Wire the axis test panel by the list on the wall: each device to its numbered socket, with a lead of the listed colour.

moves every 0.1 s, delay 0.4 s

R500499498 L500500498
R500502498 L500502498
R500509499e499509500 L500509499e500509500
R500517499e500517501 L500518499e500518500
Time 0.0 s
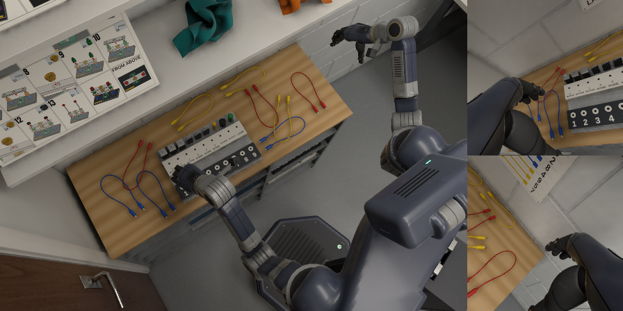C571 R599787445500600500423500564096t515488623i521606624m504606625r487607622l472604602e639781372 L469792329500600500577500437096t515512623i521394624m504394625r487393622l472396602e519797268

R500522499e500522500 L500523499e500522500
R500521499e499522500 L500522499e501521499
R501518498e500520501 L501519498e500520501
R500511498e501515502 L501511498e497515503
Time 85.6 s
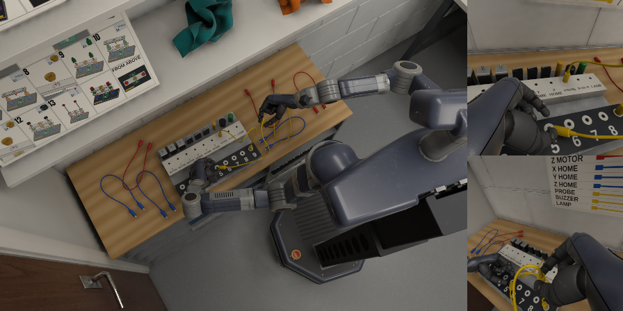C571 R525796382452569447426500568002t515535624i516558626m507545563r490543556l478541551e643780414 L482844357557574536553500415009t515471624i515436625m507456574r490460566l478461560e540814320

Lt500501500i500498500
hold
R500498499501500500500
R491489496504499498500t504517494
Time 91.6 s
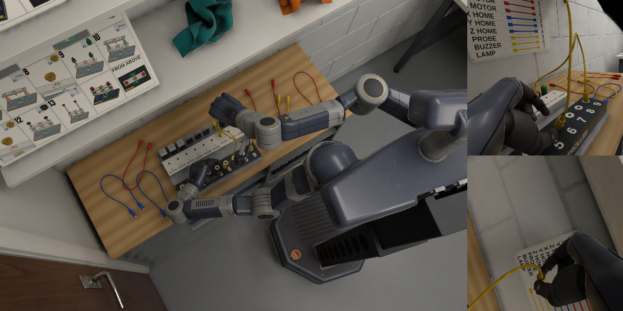C571 R489761375491586550411470535002t515535624i516558625m507545563r490543556l478541551e590731373 L485842355560569541500551414011t515471624i515434625m507456574r490460566l478461560e525807313

hold
hold
hold
hold
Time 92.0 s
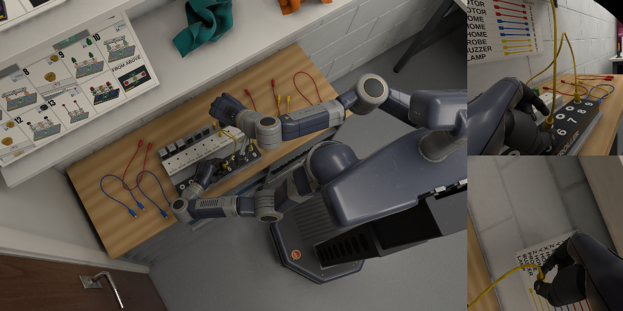C571 R489761375491586550411470535002t515535624i516558625m507545563r490543556l478541551e590731373 L490844356561568541497554416011t515471624i515434625m507456574r490460566l478461560e528809312

hold
Lt500496500i500504500
hold
Li500504500
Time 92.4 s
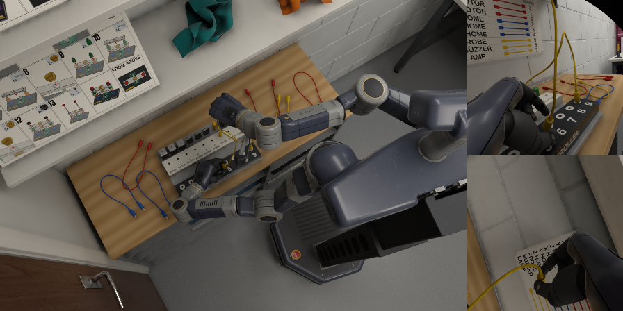C571 R489761375491586550411470535002t515535624i516558625m507545563r490543556l478541551e590731373 L490844356561568541497554416011t515471624i515434625m507456574r490460566l478461560e528809312

Lt500497500i500504500
Lt500497500i500504500
Li501505500
Lt500497500i501505500
Rt503517494 Lt500497500i501505500
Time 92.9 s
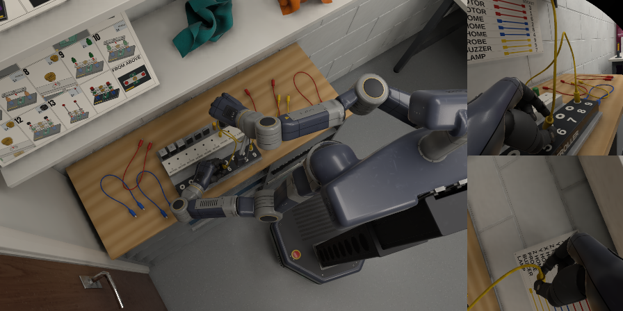C571 R489761375491586550411470535002t515535624i516558625m507545563r490543556l478541551e590731373 L490844356561568541497554416006t515468624i515438626m507457574r490460566l478461560e528809312

Lt500497500i501505500
Lt500497501i500505500
Lt500497500
Lt500496500i501506498
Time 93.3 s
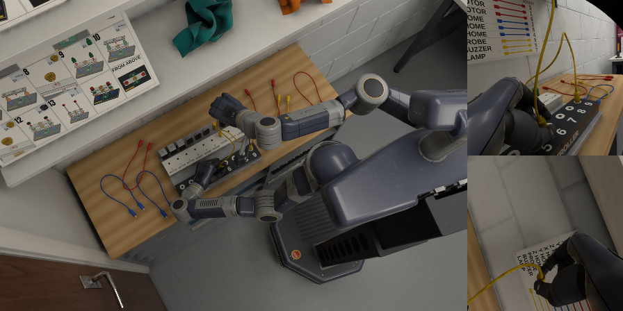C571 R489761375491586550411470535002t515535624i516558625m507545563r490543556l478541551e590731373 L490844356561568541497554416000t515465624i516443626m507457574r490460566l478461560e528809312

Lt500494500
hold
Lt500491499
Li500503499
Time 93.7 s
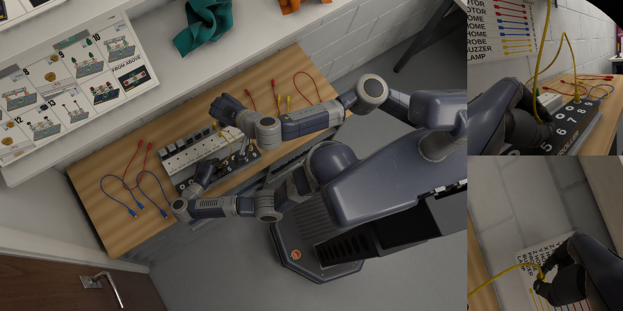C571 R489761375491586550411470535002t516535624i516558625m507545563r490543556l478541551e590731373 L490844356561568541497554416000t515462625i517448626m506457574r490460566l478461560e528809312

Lt501490496i501508497r500500499l501500499
Lt501484494i502514495m500500497r500500497l501499498
Lt502478491i503520491l501500497
Lm500500497r500500497l501500497
